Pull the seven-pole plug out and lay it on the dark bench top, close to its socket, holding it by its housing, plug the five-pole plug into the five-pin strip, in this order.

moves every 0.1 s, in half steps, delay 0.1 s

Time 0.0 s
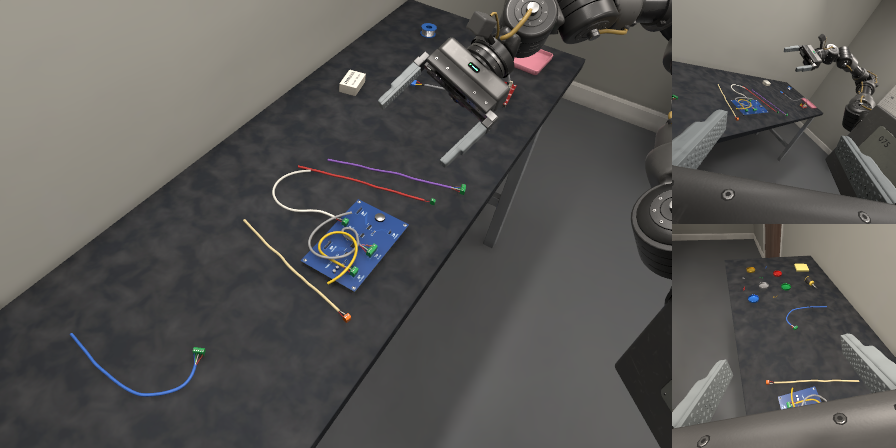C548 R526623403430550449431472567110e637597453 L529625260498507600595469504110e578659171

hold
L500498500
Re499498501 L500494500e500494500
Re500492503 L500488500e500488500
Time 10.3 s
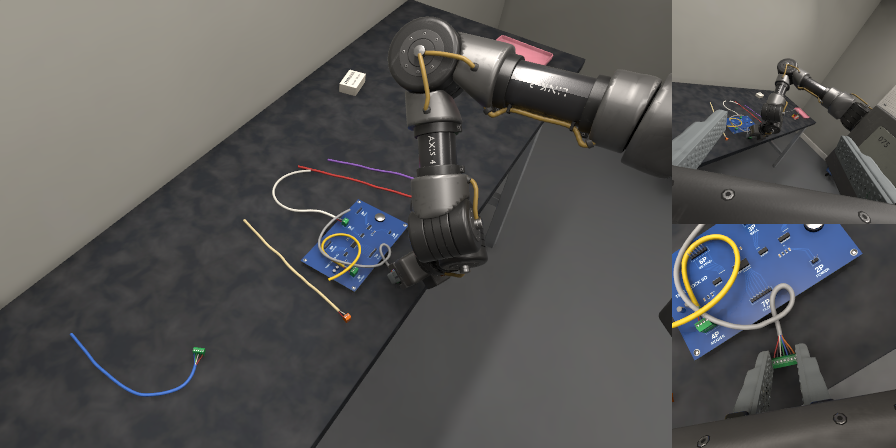C548 R533707406472588538581500559024e532606421 L529593260498507600595469504110e578627171

hold
hold
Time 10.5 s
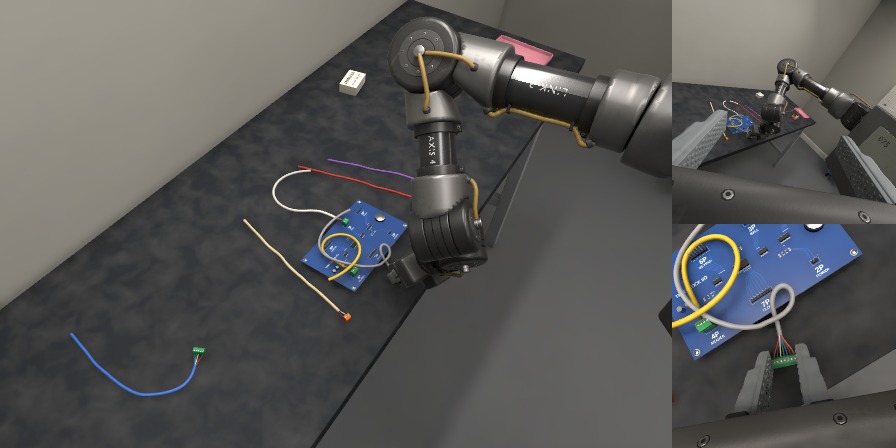C548 R533707406472588538581500559027e532607421 L529593260498507600595469504110e578627171

hold
hold
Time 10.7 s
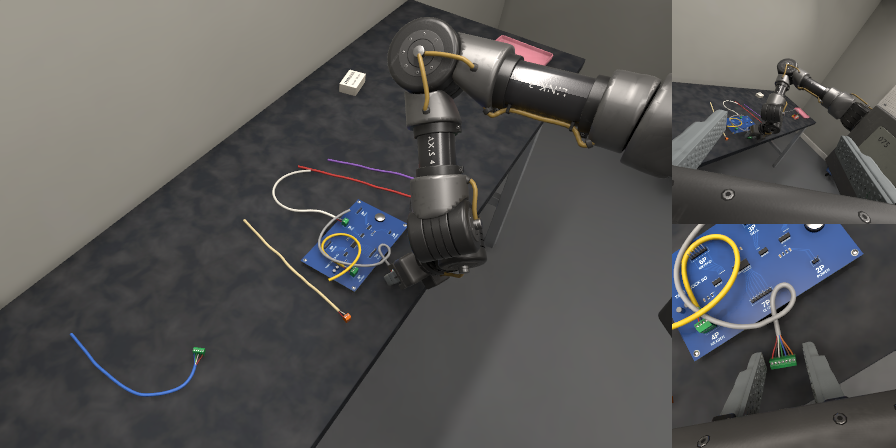C548 R532708406472588538581500559038e532607421 L528593260498507600595469504110e578627171

hold
hold
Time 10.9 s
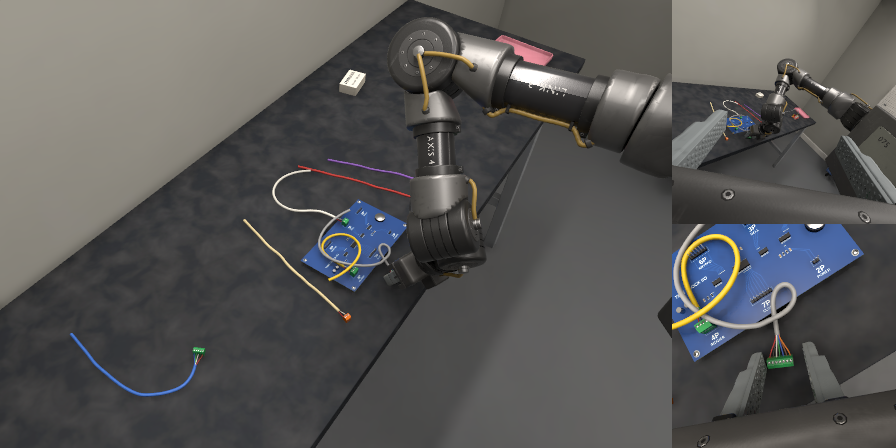C548 R532707406472588538581500559038e532607421 L528593260498507600595469504110e578627171

R499488499
R493474495500498500497
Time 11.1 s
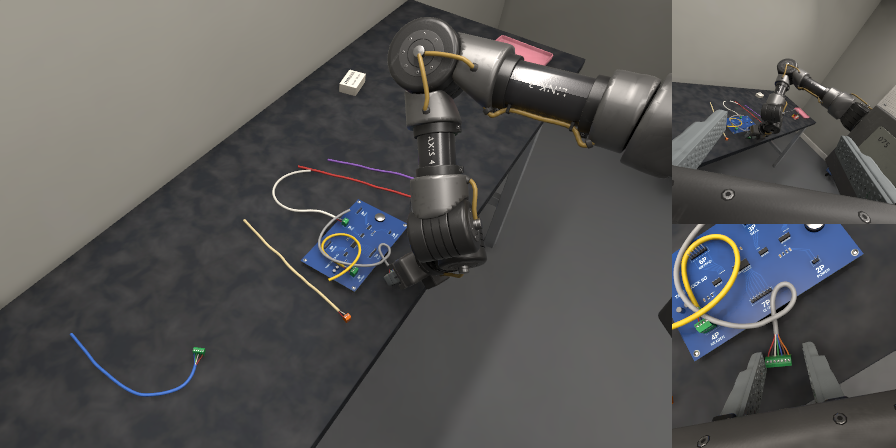C548 R532707406472588538581500559038e532606421 L529593260498507600595469504110e578627171

R481462490500488500497
R470458487500476500500
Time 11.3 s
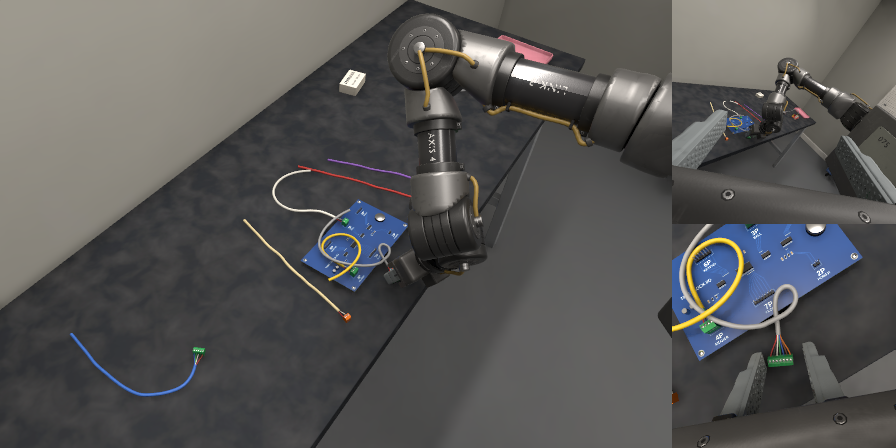C548 R531704405472588538580500560037e532603422 L528593260498507600595469504110e578627171

R460460482500466500500
R456466480500462500500
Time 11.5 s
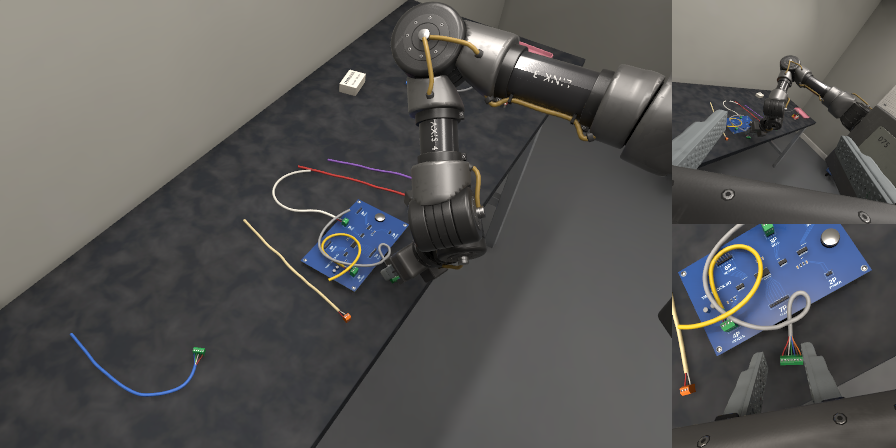C548 R528700403468588534574500568035e534600425 L529593260498507600595469504110e578627171

R455472479500460500500
R453476477500462500500
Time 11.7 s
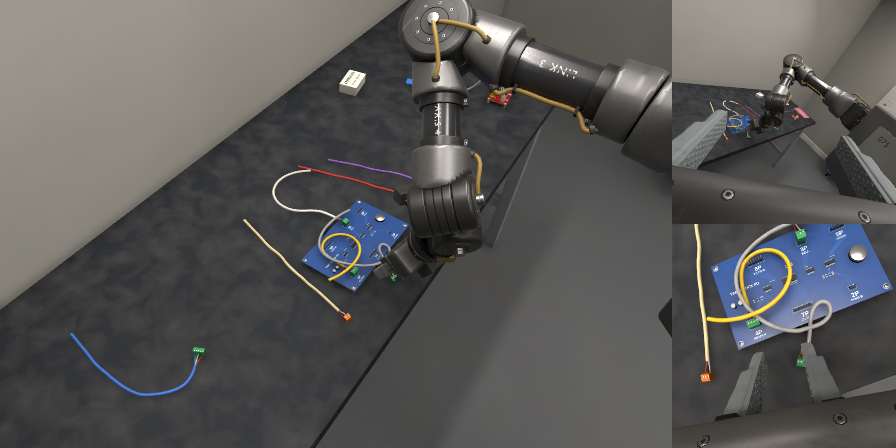C548 R523696401464588530563500577035e537598429 L529593260498507600595469504110e578627171

R450480477500462503497
R451484474500460503500
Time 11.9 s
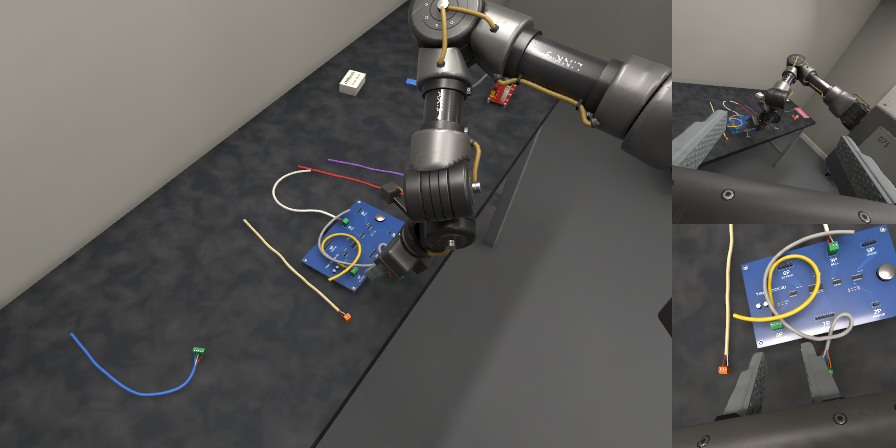C548 R518694399460588525552500585035e540597432 L529593260498507600595469504110e578627171

R451486474500460500500e537514542
R449486476500460500496e539518541
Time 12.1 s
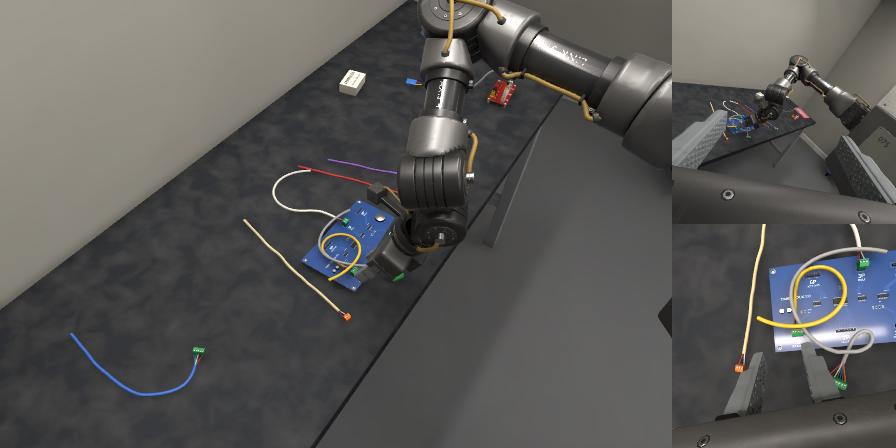C548 R513692396456588519539500592032e544598436 L529593260498507600595469504110e578627171

R450488477499462501500
R451492474499460501500
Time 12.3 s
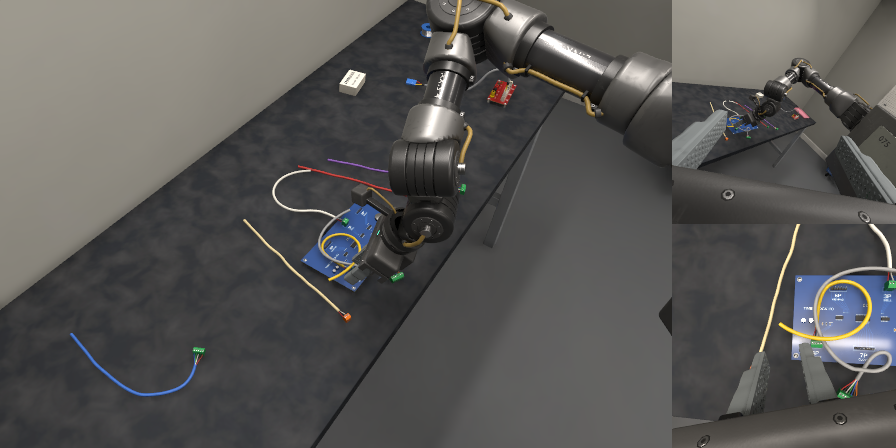C548 R508691394455588513526499596031e547599439 L529593260498507600595469504110e578626171

R449492473499460501500
R451492474500462500500
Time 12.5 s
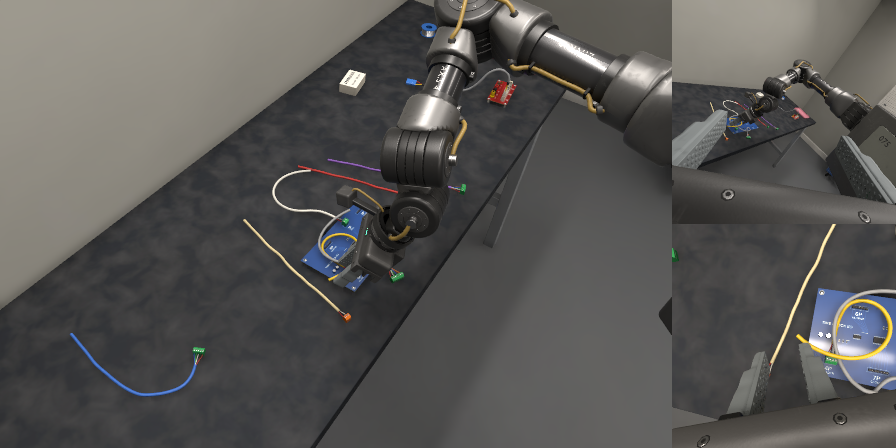C548 R502690391453588506512500599031e549600441 L529593260498507600595469504110e578626171

R451494474500460500497
R452496473499460501500
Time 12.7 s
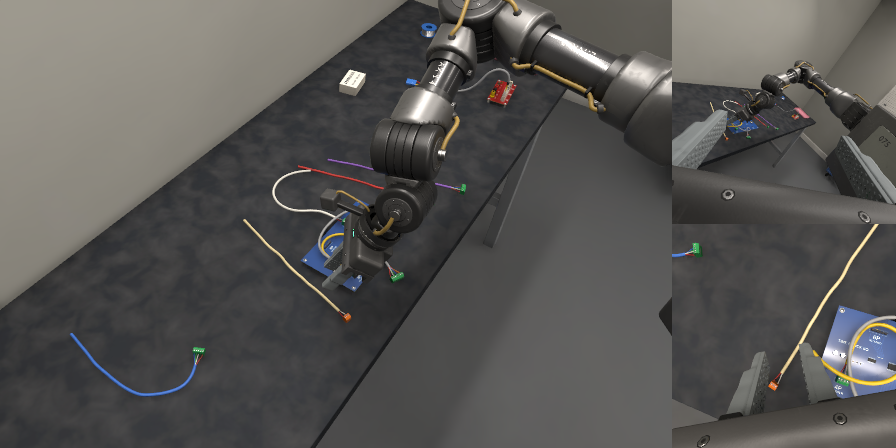C548 R497689389453588500499499600028e550600441 L529593260498507600595469504110e578626171

R452498473499460501500
R452496473499462501500
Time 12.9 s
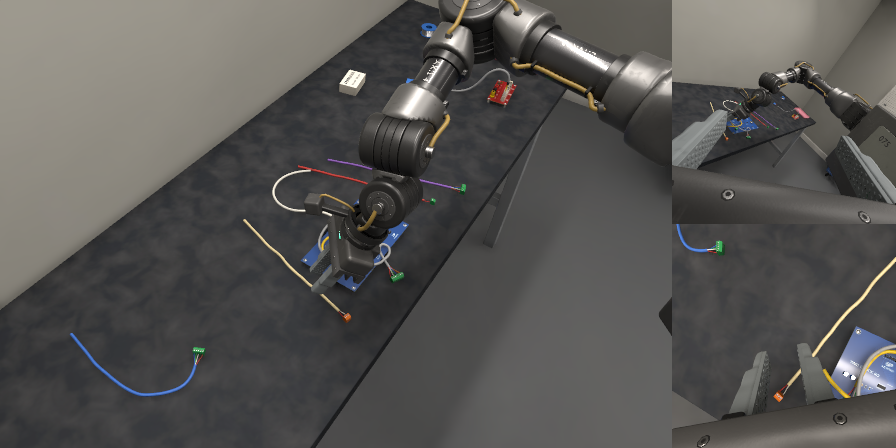C548 R492689386453588493485500599028e550600441 L529593260498507600595469504110e578626171

R452498473500462500500
R452500473500460500500e480496483
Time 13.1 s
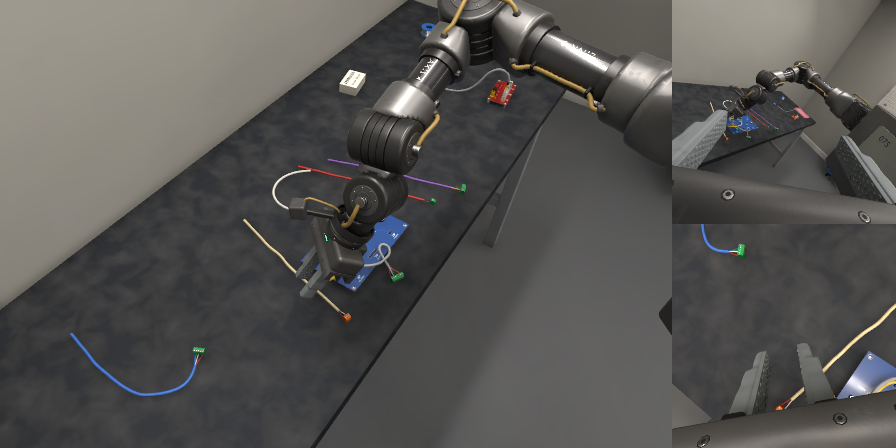C548 R487689383454588486471500596028e548600440 L529593260498507600595469504110e578626171

R452500473500460500500e476494479
R452500476499462501500e477496477
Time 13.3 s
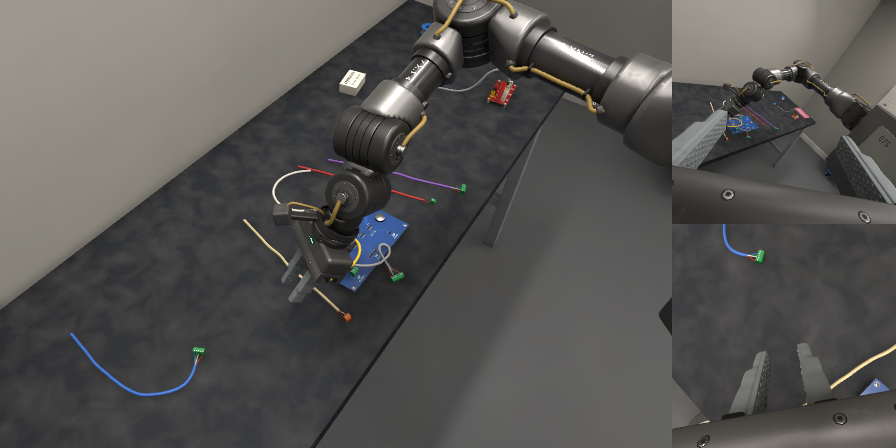C548 R482689380457588480458500591028e545600437 L529593260498507600595469504110e578627171

R452500476499462501500
R453502475500462500500
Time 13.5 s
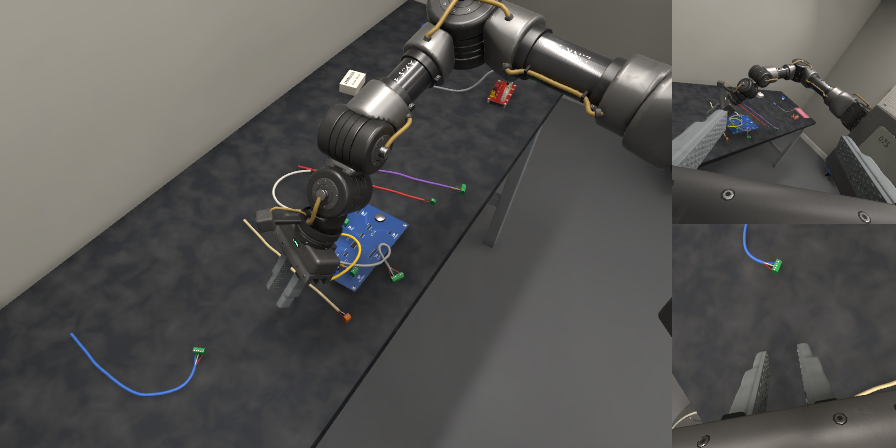C548 R477689378460588474446500584028e543600435 L528593260498507600595469504110e578626171

R453504475500462500500
R453504475500460500500
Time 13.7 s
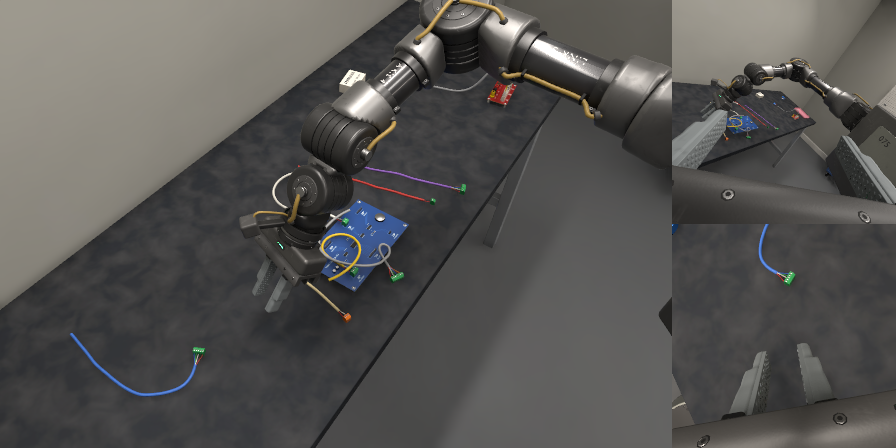C548 R472689375464588469434500575028e539600431 L529593260498507600595469504110e578626171

R455506476499462501500
R455506476499462501500
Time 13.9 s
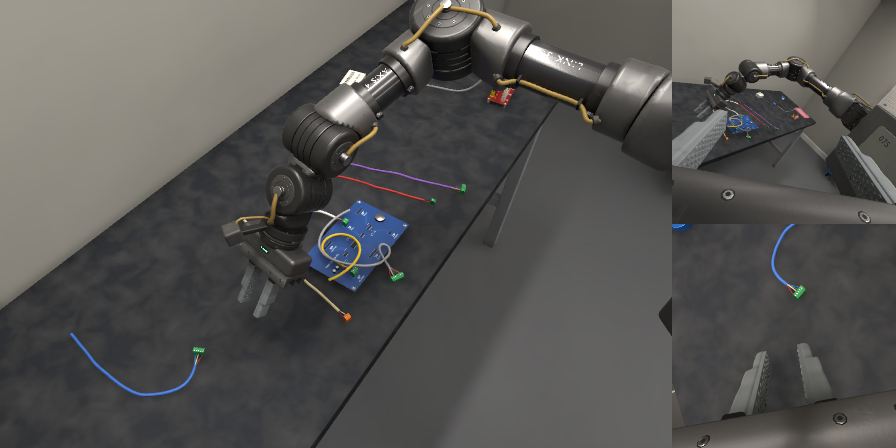C548 R467690373469588464424500565028e535600426 L528593260498507600595469504110e578626171

R456510478500462500500
R456512478500462500500
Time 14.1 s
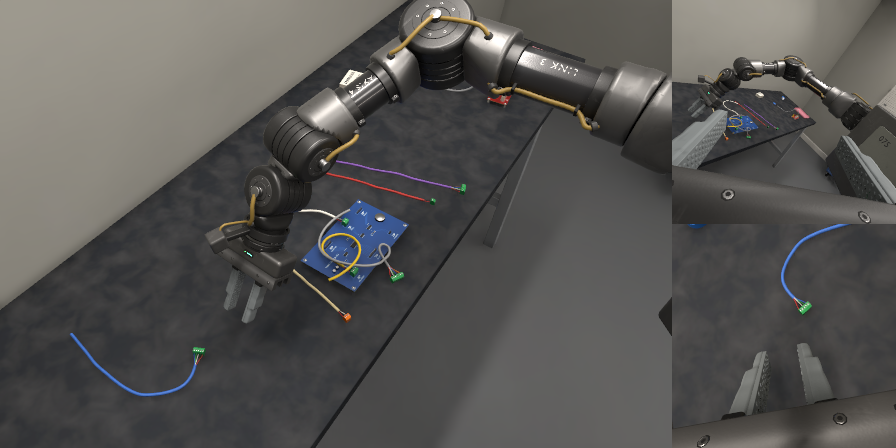C548 R462691370474588459416500554028e531601420 L529593260498507600595469504110e578626171

R456514478500462500500
R457518479501462501500
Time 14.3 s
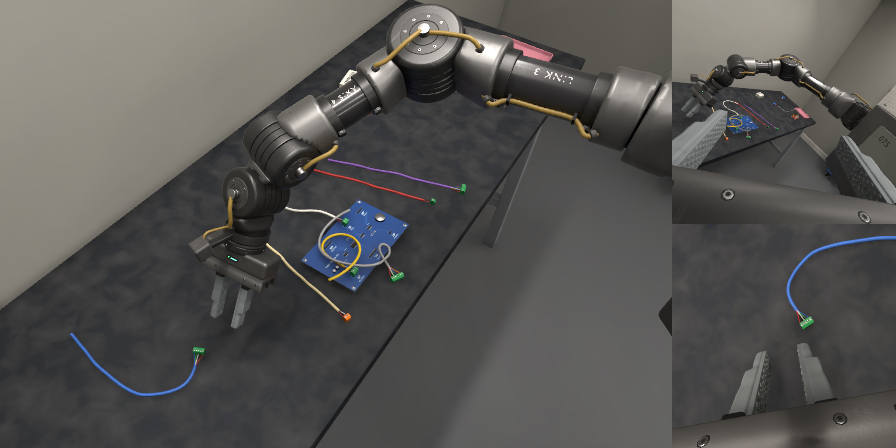C548 R458692368480588456409501542028e526603411 L529593260498507600595469504110e578626171

R457524479501462501500
R459528480500466500500
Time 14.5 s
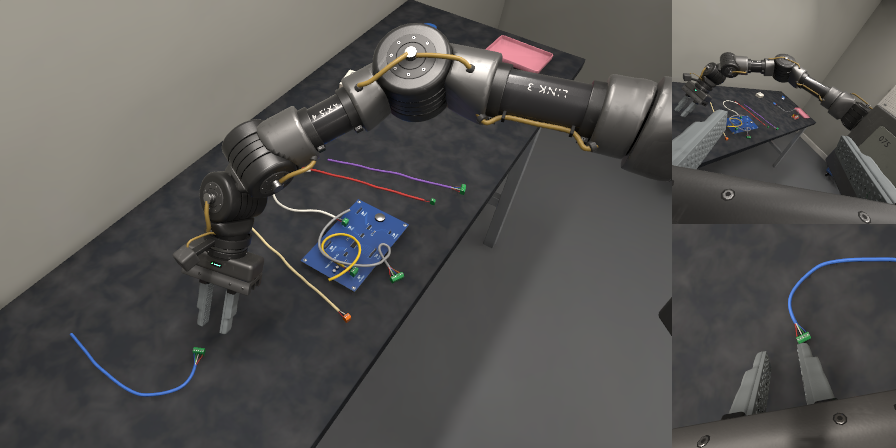C548 R453694366486588454404500529028e522606401 L528593260498507600595469504110e578626171

R471524485500474500500
R484514491500482503500
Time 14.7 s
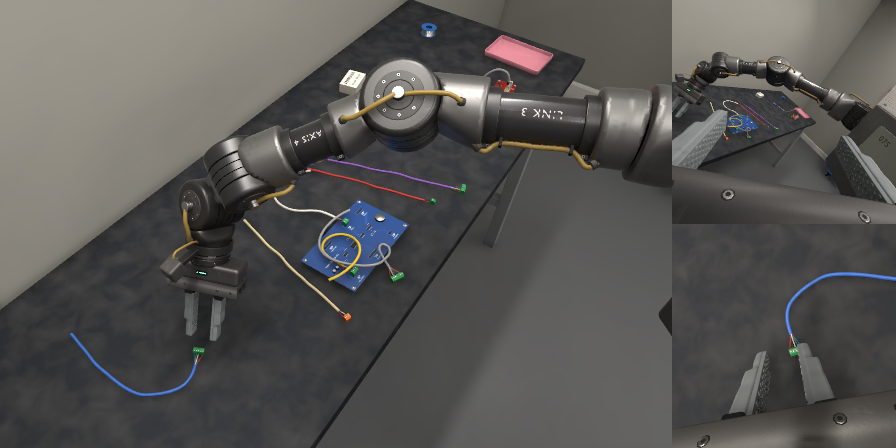C548 R449697364493588452401501517028e519613389 L529593260498507600595469504110e578626171

hold
R500502500500498500500
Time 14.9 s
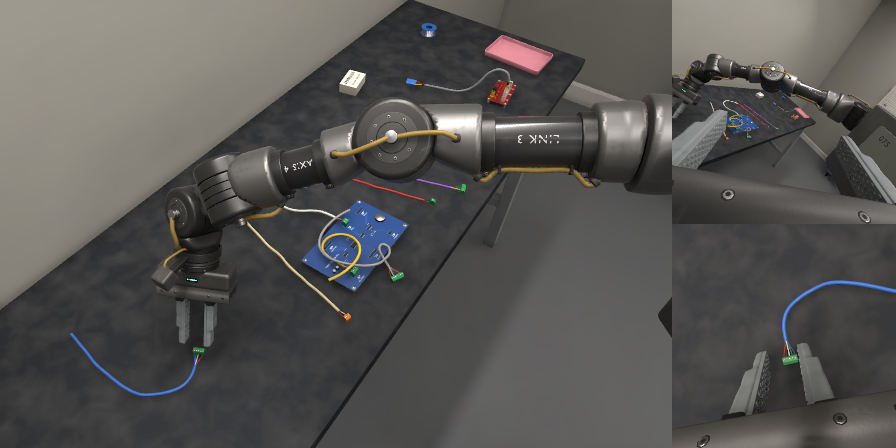C548 R448698363495587452401500511028e519616386 L528593260498507600595469504110e578626171

R500500503
R500500500500500500500
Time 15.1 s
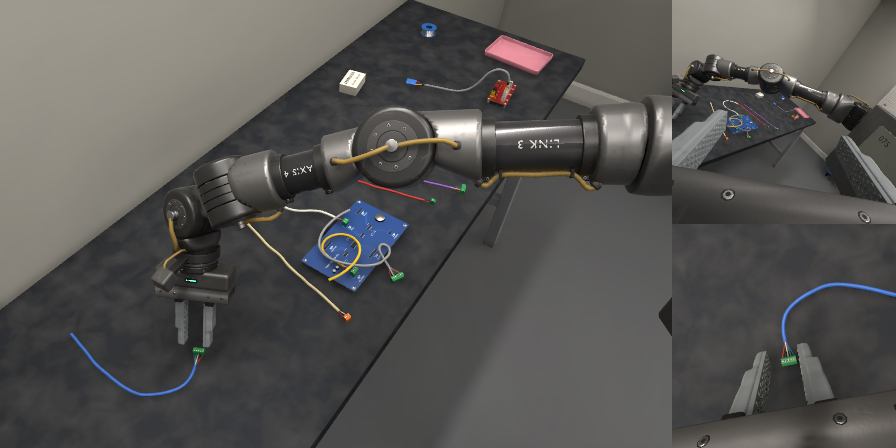C548 R448699363495587452401500511028e519617385 L529593260498507600595469504110e578626171

hold
hold
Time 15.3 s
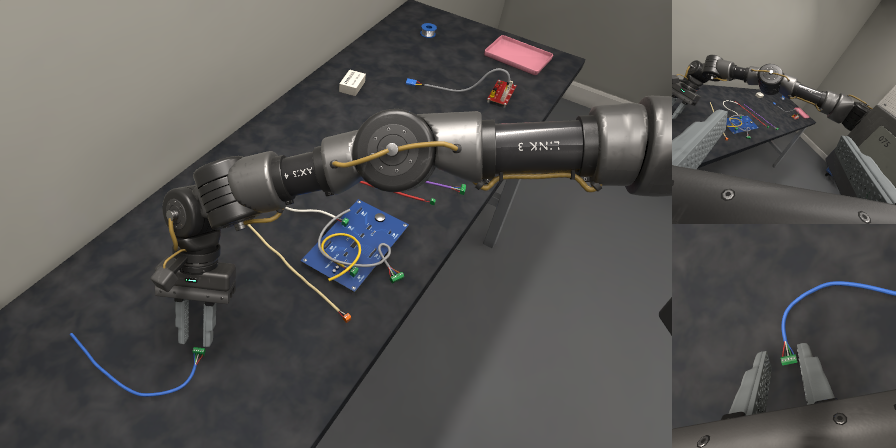C548 R448699363495587452401500511028e519616385 L528593260498507600595469504110e578626171

hold
hold
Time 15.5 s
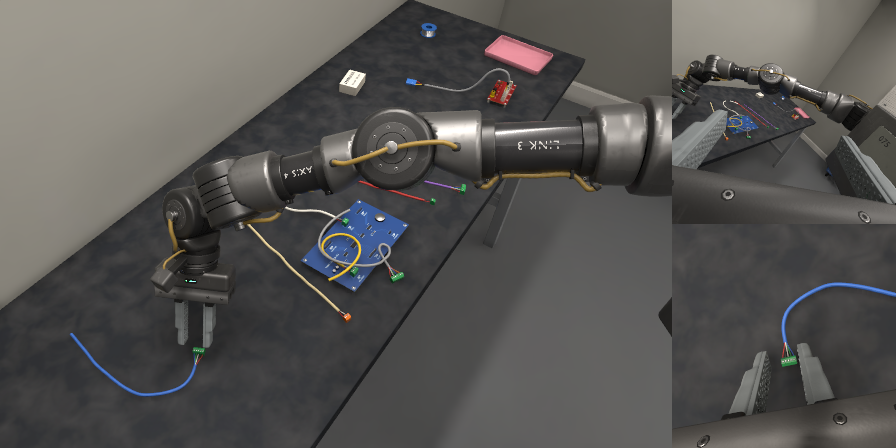C548 R448698363495587452401500511028e519616385 L529593260498507600595469504110e578626171

hold
R500500503
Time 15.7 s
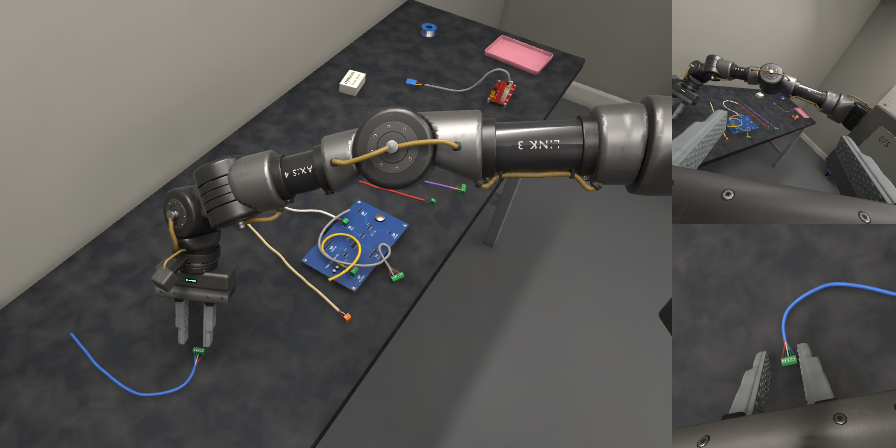C548 R448698363495587452401500511028e519616385 L529593260498507600595469504110e578626171

hold
hold
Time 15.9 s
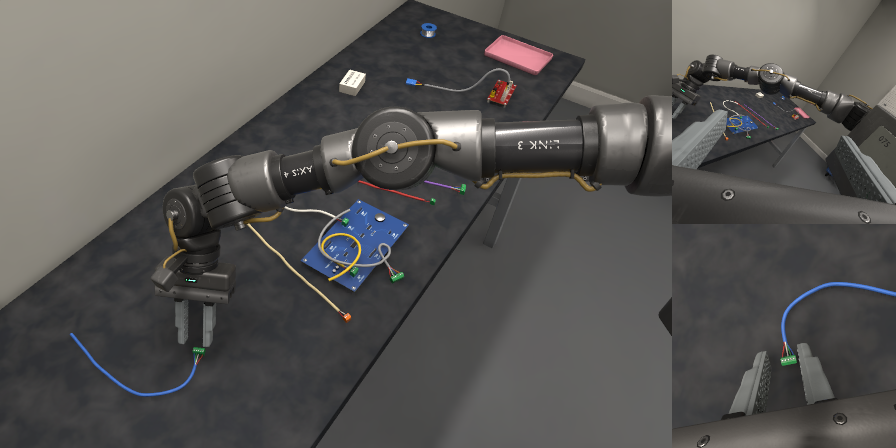C548 R448698363495587452401500511028e519616385 L528593260498507600595469504110e578626171

hold
hold
R500510500
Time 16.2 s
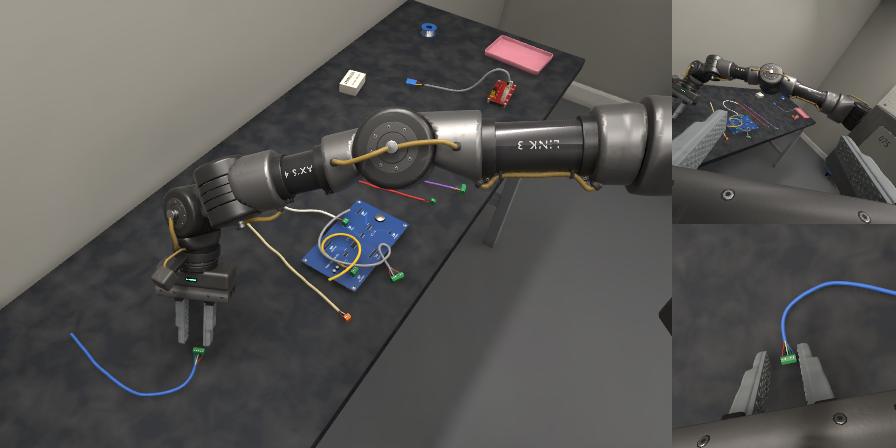C548 R448698363495587452401500511028e519616385 L529593260498507600595469504110e578626171

R500522500
R501530499
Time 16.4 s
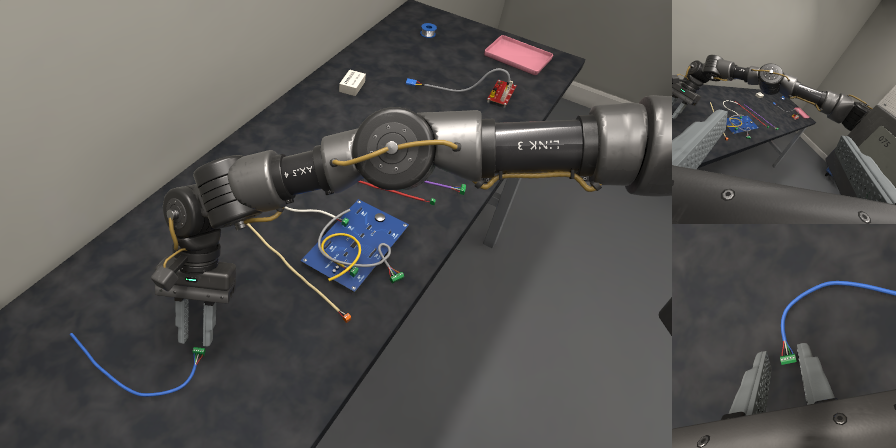C548 R448700363495587452401500511028e519619384 L529593260498507600595469504110e578626171

R500532497
R499528499
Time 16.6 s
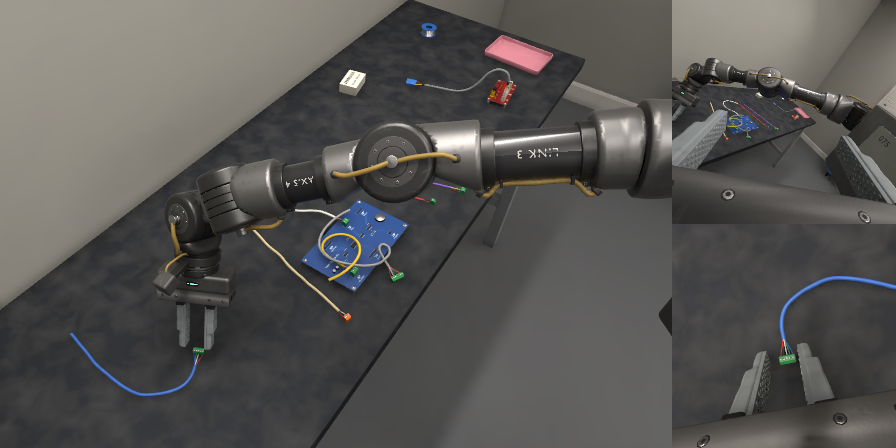C548 R448703363495587452401500511028e520623382 L529593260498507600595469504110e578626171

R500524500
hold
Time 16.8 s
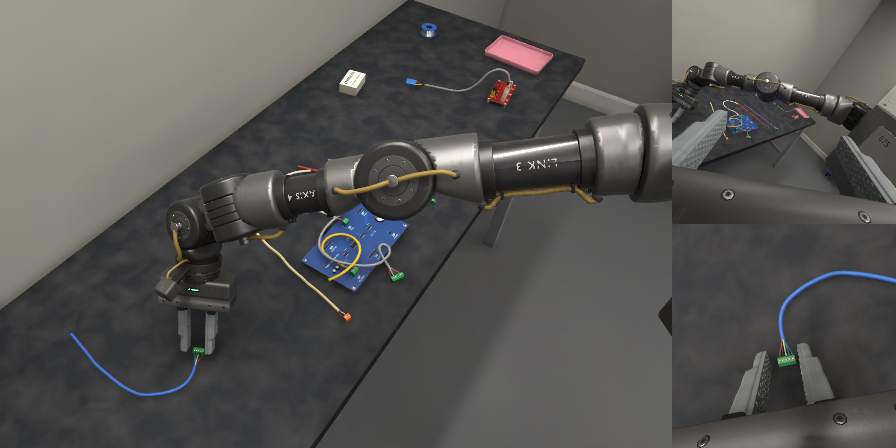C548 R448706363495587452401500511028e521627380 L528593260498507600595469504110e578626171

R501506501
hold
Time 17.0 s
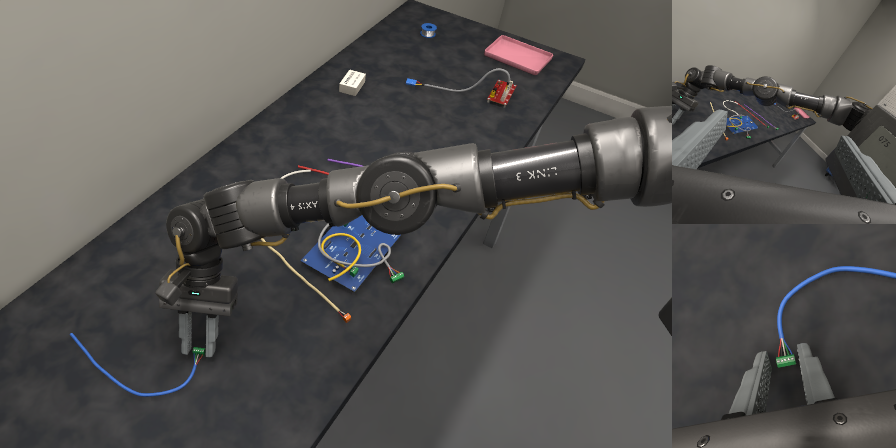C548 R448707363495588452401500511028e521628379 L528593260498507600595469504110e578626171

R500500500500500500472
hold
